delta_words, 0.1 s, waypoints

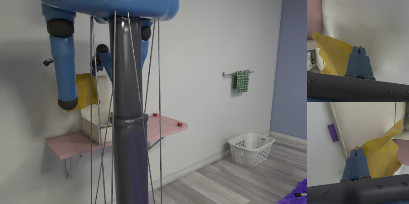R -419 112 1539, -44 69 57, 42 72 -55, 2. L -607 112 1394, -43 70 57, -42 -72 56, 2. Base. Camera 556, 0 21 98, 100 1 0

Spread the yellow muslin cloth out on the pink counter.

R right 1 away 1 tipaway 0 close 2 L left 2 near 1 tipaway 0 close 2 B500500500
